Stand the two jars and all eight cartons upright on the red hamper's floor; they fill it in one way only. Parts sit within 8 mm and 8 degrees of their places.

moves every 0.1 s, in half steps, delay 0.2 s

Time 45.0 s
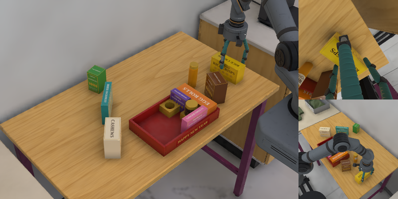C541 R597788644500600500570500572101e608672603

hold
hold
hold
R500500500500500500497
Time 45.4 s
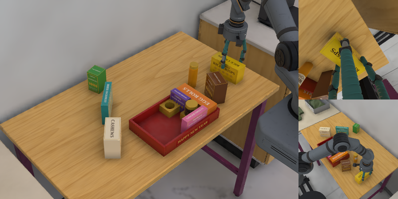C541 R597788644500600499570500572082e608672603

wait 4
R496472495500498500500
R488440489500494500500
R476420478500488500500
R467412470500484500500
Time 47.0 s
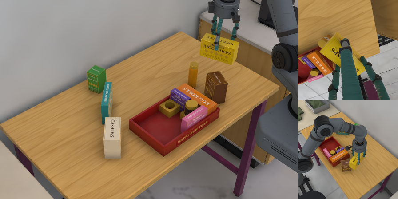C541 R578750627500600500544500590081e602649581

R426508434499464498500
R426510434498466501500
R427510431498466501500
R424510431498464501500
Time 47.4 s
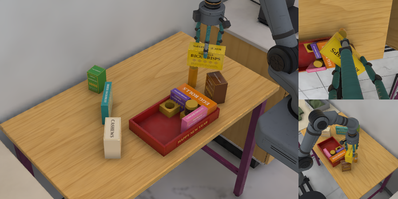C541 R562751613501600500518500598081e594647573

R424510431500464500500
R425512432500464500500
R425512432500466500500
R425512432498466501500
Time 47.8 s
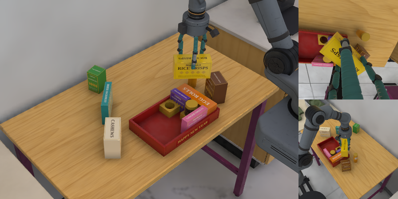C541 R545753598501600500491500600081e584647566

R427512431498464501500
R427512431500464500500
R427512431500466500500
R427514431500466500500
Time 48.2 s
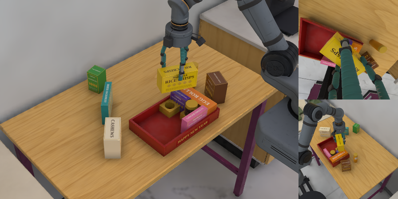C541 R529756583501600500465500594081e573650559

R430524436498466501500
R436534439498470501500
R448542450501476502500
R461546462501480502500
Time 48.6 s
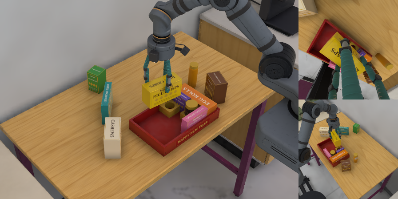C541 R513761568501600500442501581081e561655551

R476544478500488503500
R488538492500494503500
R496522498
hold
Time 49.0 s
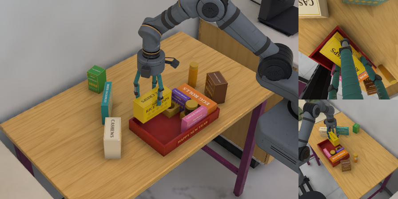C541 R506771561501600500432500573081e552662547

hold
hold
hold
hold
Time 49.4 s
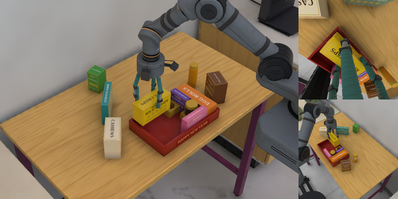C541 R505773561500600500431500573081e550663547

R500504500
R501508502499502498500
R501512502
R500514500
R497514500
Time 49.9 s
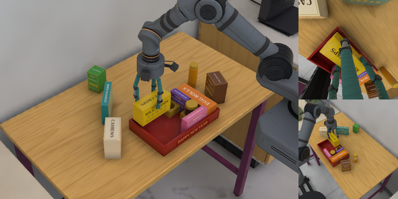C541 R506774561501600500432501573081e550664547

R493514501
R494512502
R498514501
R501518502
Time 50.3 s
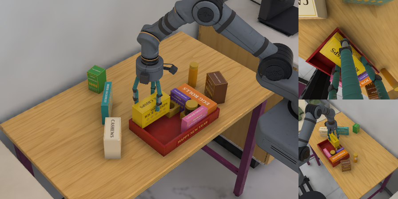C541 R505777561501600500432501574081e548666548

R503522503
R501526502
R500526500
R500520500
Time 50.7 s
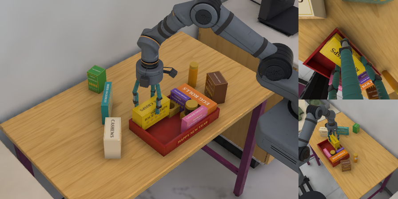C541 R505782561501600500432501573081e547669548

R500514500
hold
R500502500
hold
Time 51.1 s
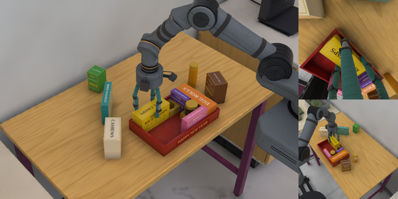C541 R505786561501600500432501573081e546671549

hold
R500502500500500500517
hold
hold
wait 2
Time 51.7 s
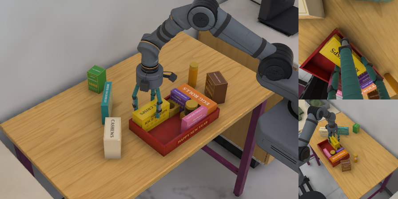C541 R505786561501600500432501573086e545672549

hold
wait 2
R500480500
R501460502
R501446502
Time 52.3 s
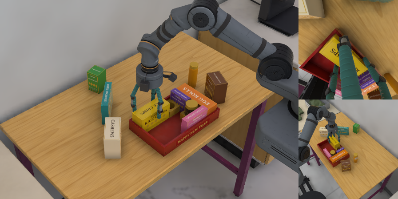C541 R505786561501600500432501573098e545672549

R497442505501498502490
R473446527505494509500
R451456554510490518500
R437472571515488524500
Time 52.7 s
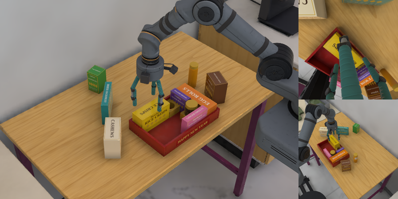C541 R505775562500600500432500573098e549665548

R429484577519486526500
R428488579519486526500
R428490579519486526500
R429490580522488526500
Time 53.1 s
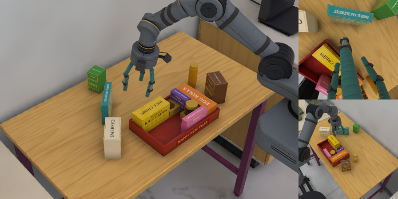C541 R492769576484598510427481566088e551665551

R429490577522488526500
R434494571521488525500
R442498562518490521500
R455504548514492517500
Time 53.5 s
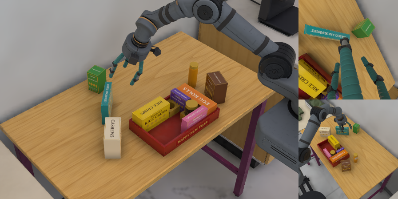C541 R477766593465591521426459554088e550670557

R467510535510494512500
R483508520506498508500
hold
hold
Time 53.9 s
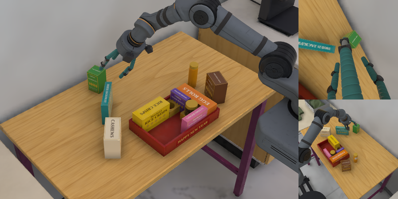C541 R467767604453584527429446544088e548677561

hold
R496512501
R491524505502498499500
R481540511
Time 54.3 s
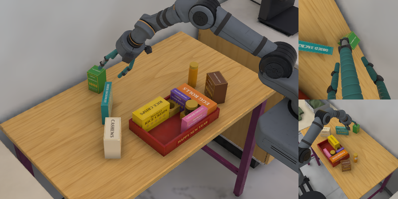C541 R466767605452583528429444544088e548678561

R470550517
R467558520
R467554520500500500495
R477538514
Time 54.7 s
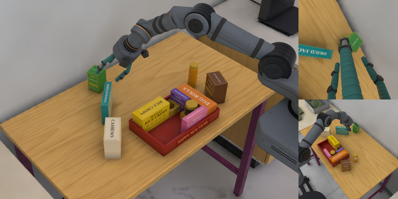C541 R462775607452583528429445543088e545688562

R488520507
R495506504
hold
hold
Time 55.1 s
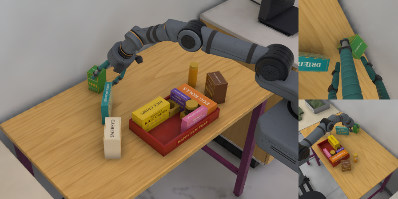C541 R457784610453584528428445543083e541702563

R500500500500500500482
R500500500
hold
hold
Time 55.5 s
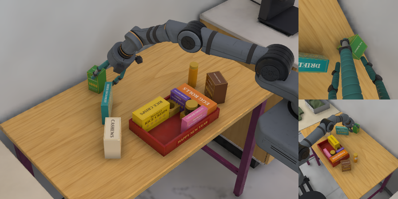C541 R457784610452583528428445543082e541703563

hold
hold
hold
R500500500
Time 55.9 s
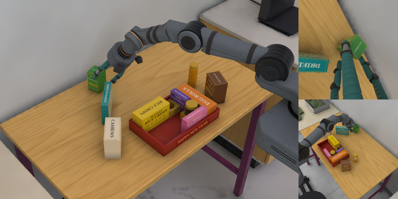C541 R457784610452583528429445543068e541703563

R500496500
R500486500
R500474500
R500464500
R500458500
R500472500
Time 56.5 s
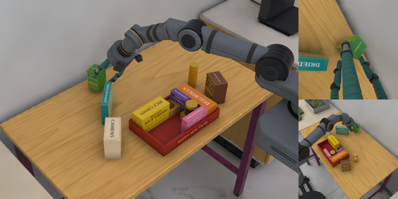C541 R457782610452583528428445543068e541700563

hold
hold
hold
hold
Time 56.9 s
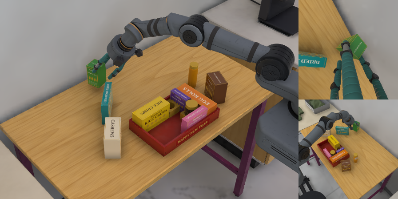C541 R457776610453583528428445543068e542697563

R505470493500504503500
R513442487500510503500
R523422478500516500500
R534418469499520498500
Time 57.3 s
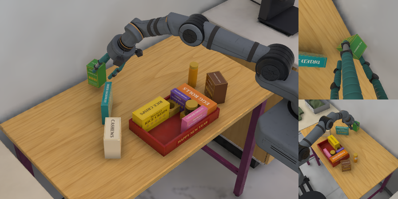C541 R457776610453583528429445543068e542694562

R541426458499526498500
R548442452499536498500
R559468440499544498500
R568490432500550497500
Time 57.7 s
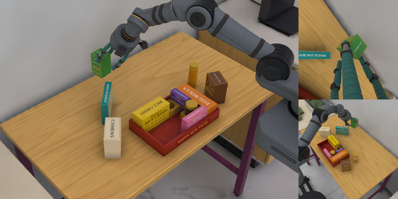C541 R464757603457583535437444554068e546674555

R573502428500554497500
R574502430502556499500
R576504431500558500500
R577506430499560498500
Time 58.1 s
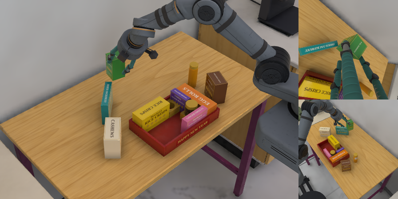C541 R476753591469583546456445571068e548661540

R578506432500560497500
R579506429500560497500
R581508432499562498500
R581508435499562498500
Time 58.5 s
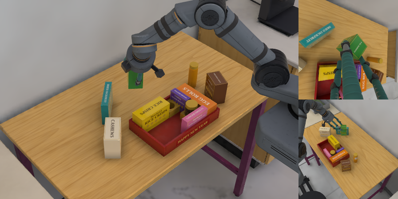C541 R494753574494583555495444583068e547658528

R581506438499562498500
R582508439499560498500
R577508446499556498500
R570510452499550498500
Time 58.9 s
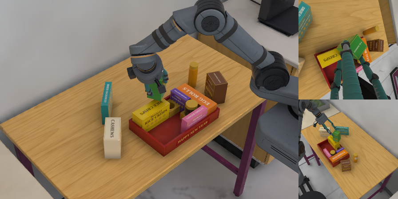C541 R512754560519583552532445577068e545658520

R553516464499540498500
R538518476500528497500
R519512489500514497500
R506504495
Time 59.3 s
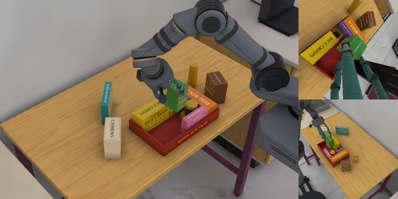C541 R526757550536584541558445561068e545657518

hold
hold
R500500500
R500502500
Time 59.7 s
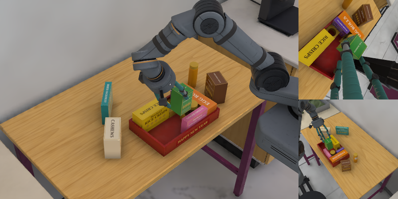C541 R529758548539583539561445557068e544658518

R501504502499500498500
R500508503499500496500
R500518503
R499528498
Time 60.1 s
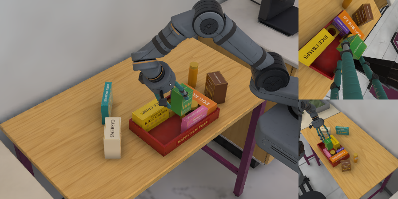C541 R529759549540583539560444557068e544659519

R502532496
R503534497
R502536499
R500536500
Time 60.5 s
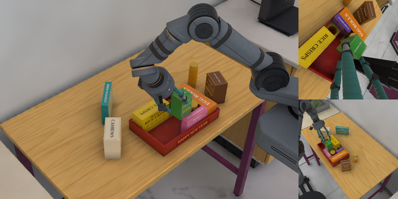C541 R529765548541583539559444557068e541662519

R499534498
R500532500
R503530500
R504528502
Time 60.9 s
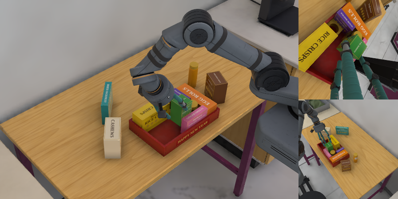C541 R529773548541582539559443557068e538667519

R501526502
R501524502
R500520500
R500512500
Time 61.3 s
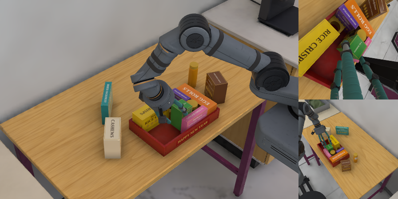C541 R530780549541583539559444557068e535671519

hold
hold
R498502501498500501517
hold
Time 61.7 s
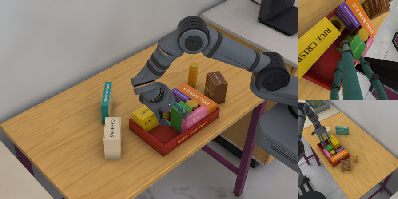C541 R530781549541583539560444557068e534673519

R500502500
hold
hold
hold
